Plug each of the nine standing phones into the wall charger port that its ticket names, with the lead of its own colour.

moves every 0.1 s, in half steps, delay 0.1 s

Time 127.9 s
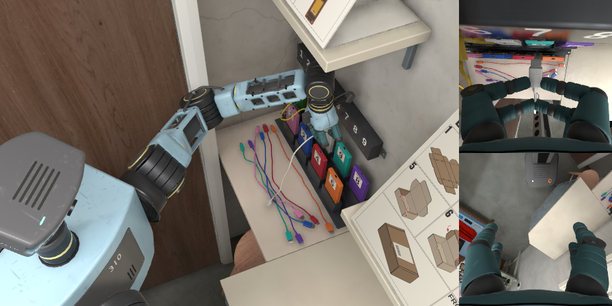C554 R468671278500600500549500587112t519434631i519566631m481566631r481434631e407639237 L546741438513599506538501407009t519512606i519487607m481494607r481504606e468715442

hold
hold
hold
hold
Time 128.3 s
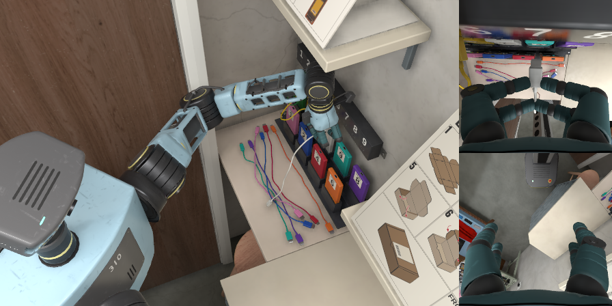C554 R468671278500600500549500587112t519434631i519566631m481566631r481434631e407639237 L546741438513599506538501407009t519512606i519487607m481494607r481504606e468715442

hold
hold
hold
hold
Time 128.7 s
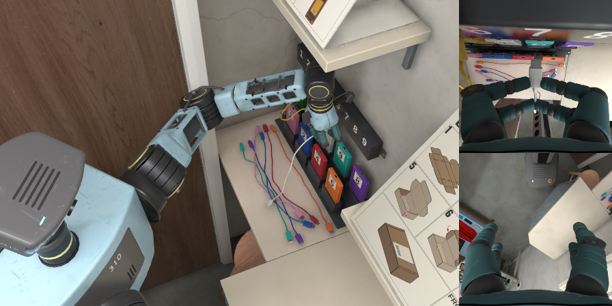C554 R468671278500600500549500587112t519434631i519566631m481566631r481434631e407639237 L546741438513599507538501407009t519512606i519487607m481494607r481504606e468715442

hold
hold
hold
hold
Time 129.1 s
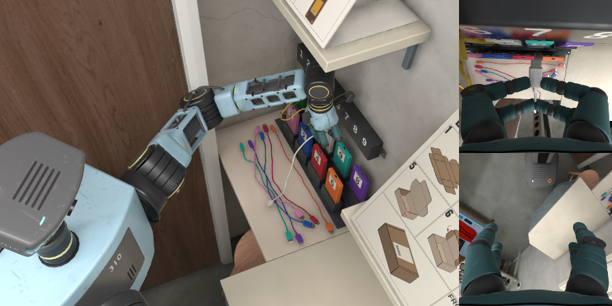C554 R468671278500600500549500587112t519434631i519566631m481566631r481434631e407639237 L546741438513599507538501407009t519512606i519487607m481494607r481504606e468715442

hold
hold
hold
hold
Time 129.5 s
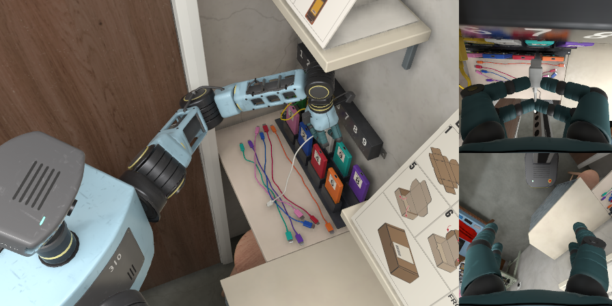C554 R468671278500600500549500587112t519434631i519566631m481566631r481434631e407639237 L546741438513599506538501407009t519512606i519487607m481494607r481504606e468715442

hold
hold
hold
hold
